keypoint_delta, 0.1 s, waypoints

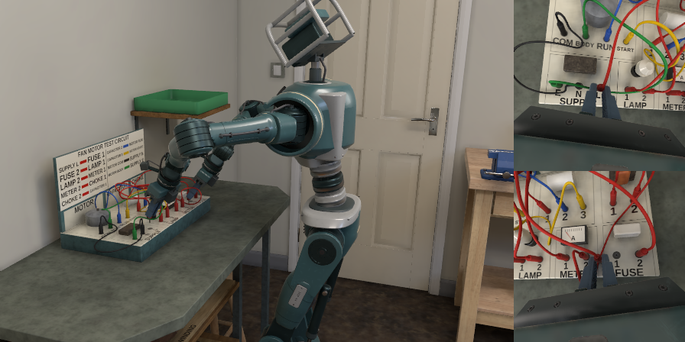R -229 608 1849, -56 82 11, 19 -1 98, 11. L -324 587 1604, -45 86 23, 45 0 89, 11. Base. Camera 701, 0 27 96, 100 -1 0

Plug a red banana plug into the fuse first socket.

R500500498504500508499500486 L501499500493500489504500508 B500500500
